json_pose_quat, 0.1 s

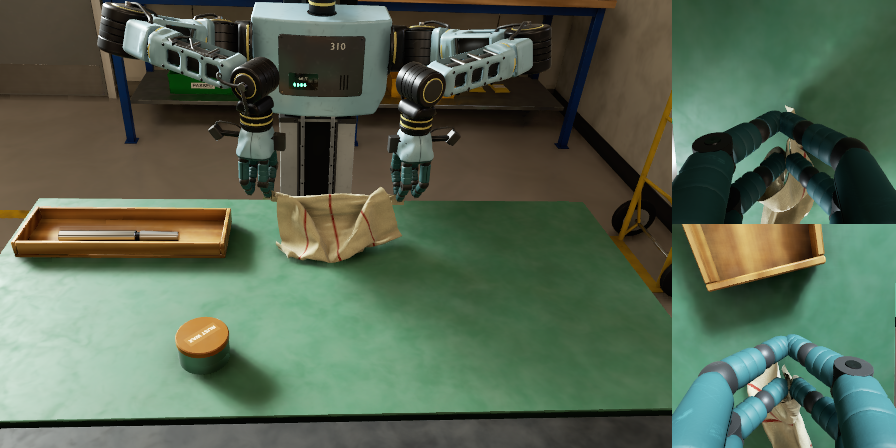R 450 -126 118, 0 0 -100, -98 21 0, 0, tips 18 -2 131, 19 6 133, -19 11 131, -19 -4 131. L 449 168 116, 1 0 -100, 99 17 1, 0, tips 18 2 131, 19 -7 133, -19 -5 132, -19 9 132. Base. Camera 1448 -42 706, -83 6 -56, 4 100 4
{"right": {"position": [0.450, -0.126, 0.118], "rotation": [0.001, 0.627, -0.779, 0.000], "gripper": 0.000, "thumb": [0.018, -0.002, 0.131], "index": [0.019, 0.006, 0.133], "middle": [-0.019, 0.011, 0.131], "ring": [-0.019, -0.004, 0.131]}, "left": {"position": [0.449, 0.168, 0.116], "rotation": [0.002, 0.644, 0.765, 0.002], "gripper": 0.000, "thumb": [0.018, 0.002, 0.131], "index": [0.019, -0.007, 0.133], "middle": [-0.019, -0.005, 0.132], "ring": [-0.019, 0.009, 0.132]}, "base": [0.000, 0.000, 0.000]}

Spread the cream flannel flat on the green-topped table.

{"right": {"position": [0.422, -0.125, 0.090], "rotation": [0.002, 0.627, -0.779, -0.001], "gripper": 0.001, "thumb": [0.019, 0.029, 0.107], "index": [0.019, -0.041, 0.089], "middle": [-0.019, -0.032, 0.095], "ring": [-0.019, 0.037, 0.092]}, "left": {"position": [0.423, 0.168, 0.089], "rotation": [0.000, 0.644, 0.765, 0.000], "thumb": [0.018, -0.029, 0.107], "index": [0.019, 0.039, 0.090], "middle": [-0.019, 0.039, 0.091], "ring": [-0.019, -0.038, 0.091]}}
